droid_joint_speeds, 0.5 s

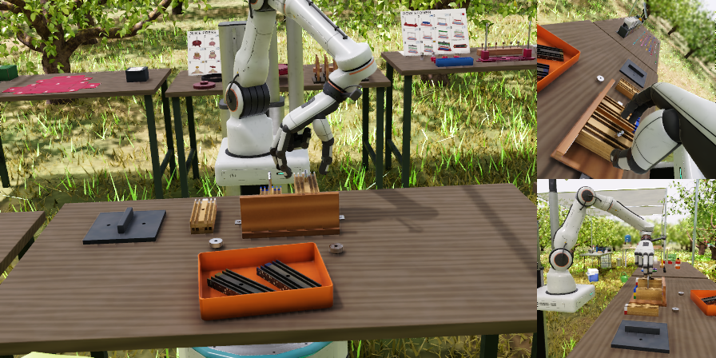R joints -34 17 101 -62 102 100, 521 162 141, 1 0 -100, 2 -100 0, 68, tips 21 22 177, 34 111 178, 9 111 178, -14 57 93, -30 56 84. Torso joints 482. Base. Camera 2033 118 667, -94 -3 -34, -2 100 -5

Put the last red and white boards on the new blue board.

[0.27, -0.29, 0.19, -0.07, -0.05, -0.25, 0.49, 0.001, -0.002, 0.000, 0.000, 0.004, 0.000, 0.000, 0.003, 0.000, 0.000, 0.000, 0.000, 0.000, 0.000, 0.000, 0.000, 0.000, 0.000, 0.000]
